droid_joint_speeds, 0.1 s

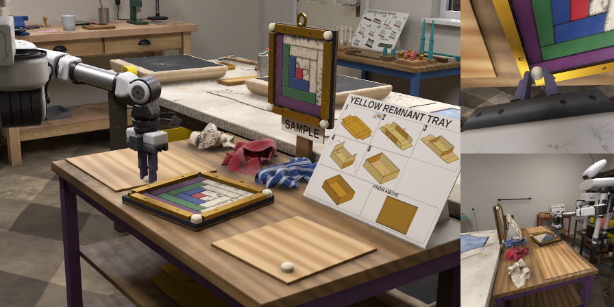R joints -96 97 97 135 90 80 111, 539 168 74, 1 -1 -100, 52 -85 1, 25. Torso joints 638. Base. Camera 297 -1573 642, 25 93 -28, 97 -25 0

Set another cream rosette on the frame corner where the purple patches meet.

[-0.19, -0.01, 0.09, -0.04, 0.08, -0.04, 0.28, 1.00, 0.000, 0.000, 0.000, 0.00]
